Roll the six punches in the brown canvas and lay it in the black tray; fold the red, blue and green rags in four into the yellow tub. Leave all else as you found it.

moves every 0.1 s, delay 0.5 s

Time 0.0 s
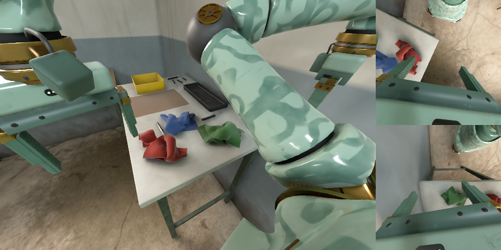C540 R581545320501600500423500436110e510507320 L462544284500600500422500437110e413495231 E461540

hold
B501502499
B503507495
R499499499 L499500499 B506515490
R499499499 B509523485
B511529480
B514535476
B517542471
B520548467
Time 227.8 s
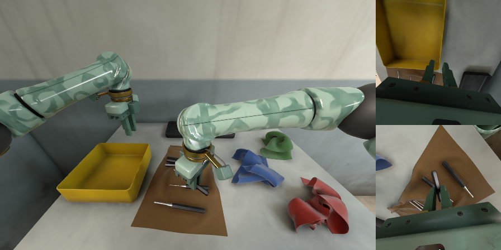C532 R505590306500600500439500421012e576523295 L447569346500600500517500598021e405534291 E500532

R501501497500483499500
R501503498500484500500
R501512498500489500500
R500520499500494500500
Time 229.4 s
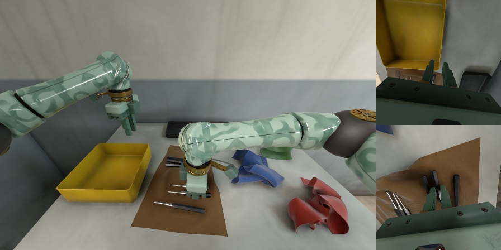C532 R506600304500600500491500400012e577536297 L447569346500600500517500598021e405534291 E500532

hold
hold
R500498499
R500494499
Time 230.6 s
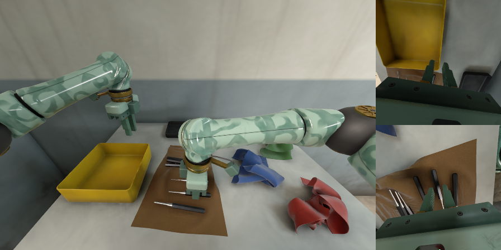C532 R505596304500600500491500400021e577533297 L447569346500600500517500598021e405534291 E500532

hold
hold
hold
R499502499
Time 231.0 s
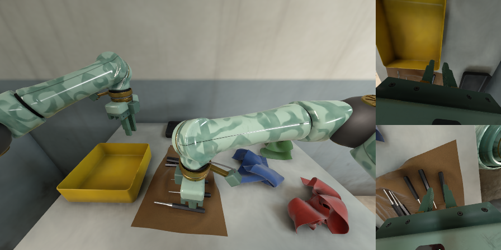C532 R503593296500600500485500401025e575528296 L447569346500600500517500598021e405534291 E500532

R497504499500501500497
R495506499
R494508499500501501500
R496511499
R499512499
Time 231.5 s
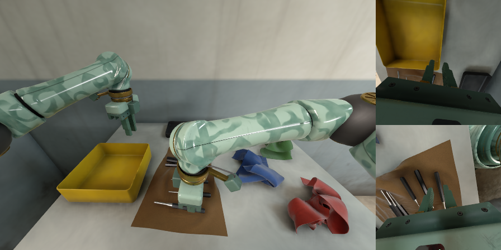C532 R502593294500600500484500401025e574528296 L447569346500600500517500598021e405534291 E500532

R500509499500500500500
R500505499
R500502500
hold
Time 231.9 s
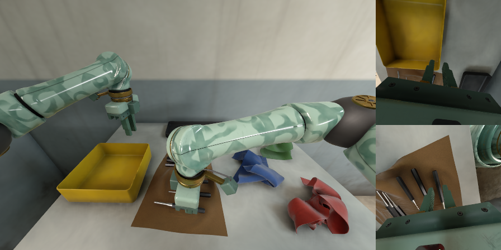C532 R501596294500600500483500402022e572530297 L447569346500600500517500598021e405534291 E500532

hold
hold
R500500499500500500495
hold
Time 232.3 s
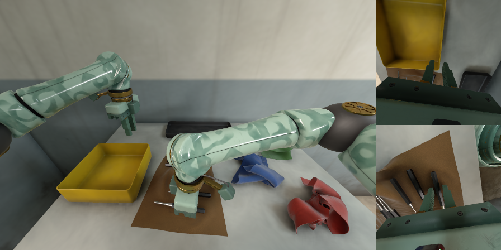C532 R500600294500600500482500402022e572532298 L447569346500600500517500598021e405534291 E500532

R500499499500500500495
hold
R500499499500500500496
hold
hold
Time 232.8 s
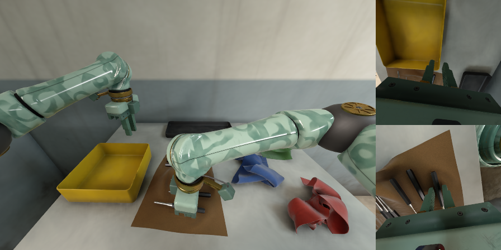C532 R500600294500600500482500402017e572533298 L447569346500600500517500598021e405534291 E500532

hold
R500496500
R501493501
R507493504500498500500
R512495506500495500500
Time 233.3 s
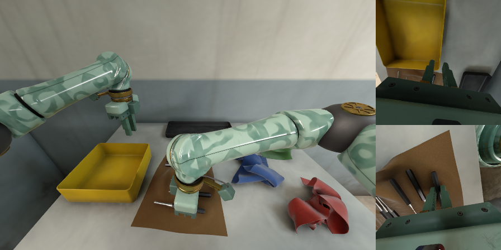C532 R500600294500600500482500402012e572533298 L447569346500600500517500598021e405534291 E500532

R514498508500494500500
R514501508501495500500
R509504505501497500500
R503505501
R500504500
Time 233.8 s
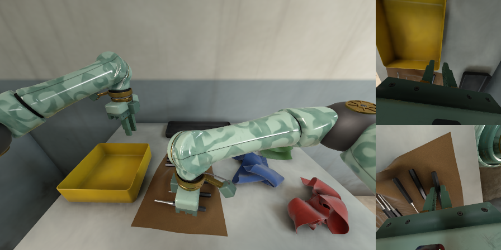C532 R501598295500600500484500401012e573532297 L447569346500600500517500598021e405534291 E500532

hold
hold
hold
R500499499500500500510
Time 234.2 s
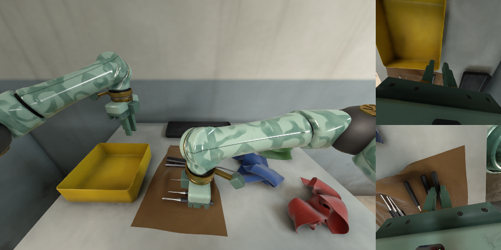C532 R507599298499600500491500400012e579533296 L447569346500600500517500598021e405534291 E500532

R500499499500500500506
hold
hold
hold
hold
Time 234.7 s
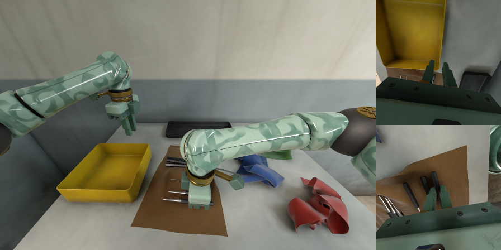C532 R507600298500600500491500400012e579534297 L447569346500600500517500598021e405534291 E500532

R500496499 L504501498500499500500
R500491499500500500503e500497499 L509503497
R501484499e502493498 L515506494500498500500
R504480499 L520508492500498500500
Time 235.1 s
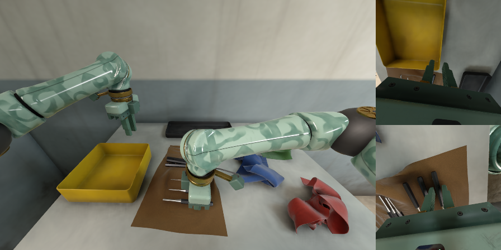C532 R507600298500600500491500400018e579534297 L447569346500600500517500598021e405534291 E500532

R512480498 L526511490500497500500
R520481497500500500504 L529512489501497500500
R526483496 L531512489501497499500
R528484495 L530512489500497499500e512508506
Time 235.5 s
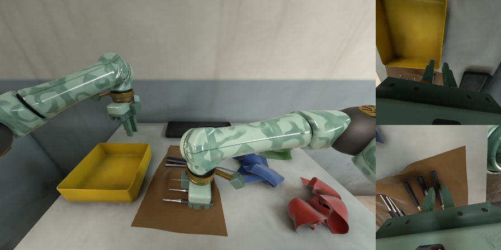C532 R507598298500600500491500400021e579534296 L449570346500600500516500599021e405534291 E500532

R528485496 L530514489500496500500e515509507
R528485496499500499503 L529515489500497500500
R528484496 L526518489500498500500
R528484495 L522522490
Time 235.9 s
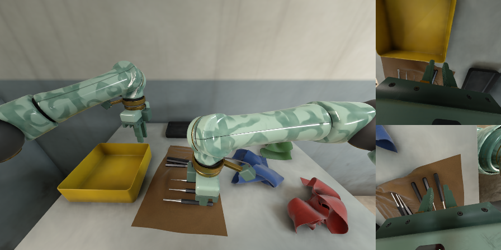C532 R512590297499600500491500400025e584529294 L459575342500600500512500599021e408536293 E500532

R525486496 L518522492
R522488497 L514521493500500499500
R516491497 L509516495
R510494498 L505510497
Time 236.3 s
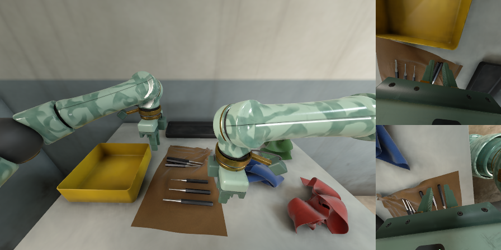C532 R523584296499600500491500400028e596525288 L472581337500600500507500600021e414539295 E500532

R505497499 L502505498
L501501499
hold
hold
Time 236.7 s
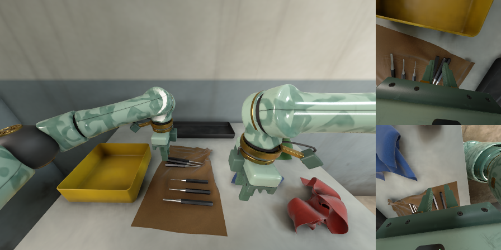C532 R534578294499600500491500400028e606523281 L480590334500600500507500600021e418545297 E500532

hold
L501501499
L502503499
L502504499
L502504499500499500500
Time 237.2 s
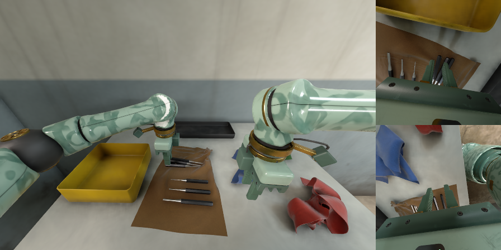C532 R537576294500600500491500400028e608522279 L482593333500600500506500600021e419547297 E500532

L502505499
L502505499
L501505500500500501500
L500505500
L500505499
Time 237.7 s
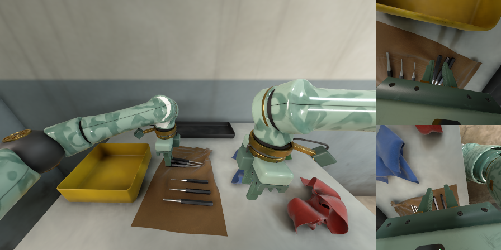C532 R537576294500600500491500400028e608522279 L482594333500600500507500600021e419547297 E500532

L500505499
L500505499
L500499500
hold
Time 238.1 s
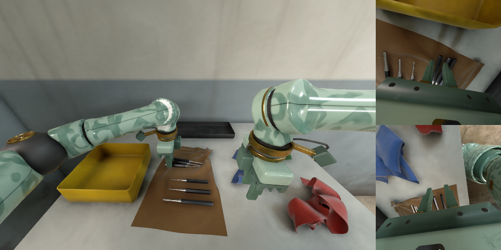C532 R537576294500600500491500400028e608522279 L483597333500600500506500600021e420549297 E500532

hold
hold
hold
hold
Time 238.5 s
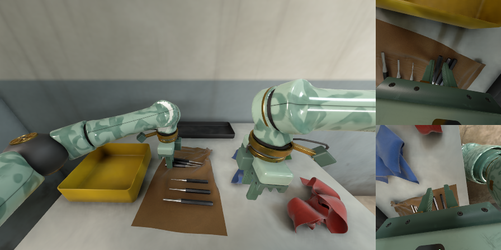C532 R537576294500600500491500400028e608522279 L483598333500600501506499600021e420549298 E500532

hold
hold
L499500499
L499500498
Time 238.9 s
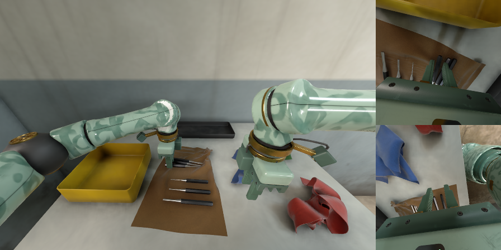C532 R537576294500600500491500400028e608522279 L483598333500600500506500600021e420549297 E500532

L500500497
L500501497
L500502497
L500504498
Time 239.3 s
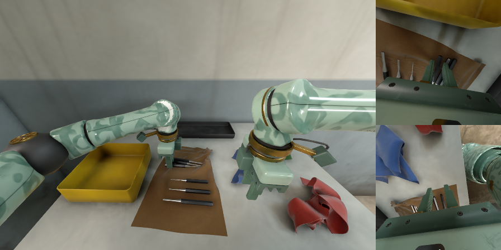C532 R537576294500600500491500400028e608522279 L483598333500600500506500600021e420549297 E500532

L500505499
L500500500
hold
hold
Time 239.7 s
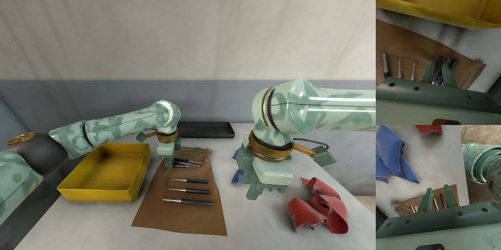C532 R537576294500600500491500400028e608522279 L483598332500600500505500600021e420549297 E500532

L500500499
hold
hold
L500500499
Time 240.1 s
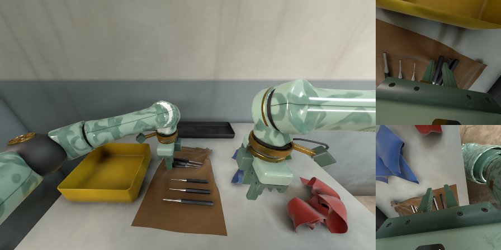C532 R537576294500600500491500400028e608522279 L483598332500600501506499600021e420549297 E500532

hold
L499500499
L497499499
L497499498
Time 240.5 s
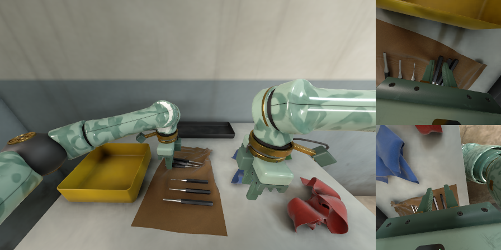C532 R537576294500600500491500400028e608522279 L483598332500600500506500600021e420549297 E500532

L497499498
L497500498
L498502498
L499503498
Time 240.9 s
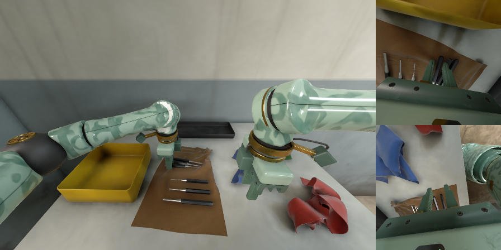C532 R537576294500600500491500400028e608522279 L483598332500600500506500600021e420549297 E500532

L499503498
L500503498
L500502498
hold
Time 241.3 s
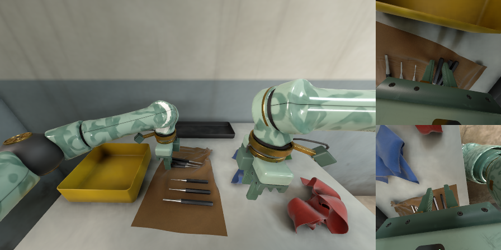C532 R537576294500600500491500400028e608522279 L481598331500600500506500600021e418549297 E500532

L500500499
hold
hold
hold
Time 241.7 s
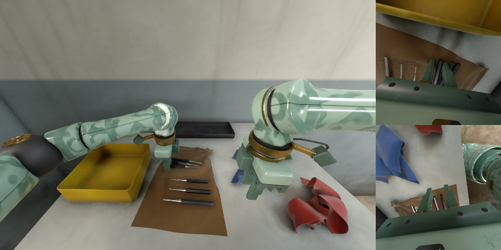C532 R537576294500600500491500400028e608522279 L481599331500600500506500600021e418550297 E500532

hold
L500500499500500500495
hold
L500499500500500500495
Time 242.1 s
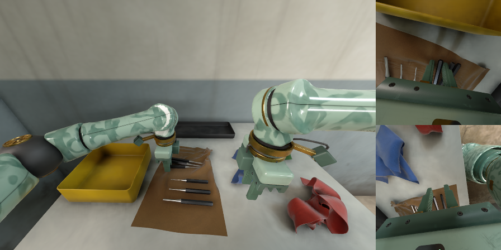C532 R537576294500600500491500400028e608522279 L481599330500600500506500600021e417550296 E500532

L500499500
L500499499500500500496
L500499499
hold
